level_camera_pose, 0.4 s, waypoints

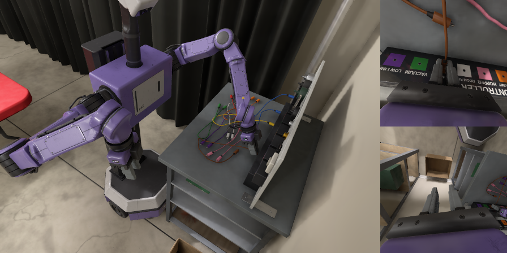R -121 601 384, 15 99 -3, 20 0 98, 27. L 369 822 662, 40 88 -25, 54 0 84, 12. Base. Camera 1674, 6 72 69, 100 -8 0
R470650346515599497520500598027 L592706415540588475554500584012 B500500500

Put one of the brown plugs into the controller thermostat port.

L592706416539589475554500584027
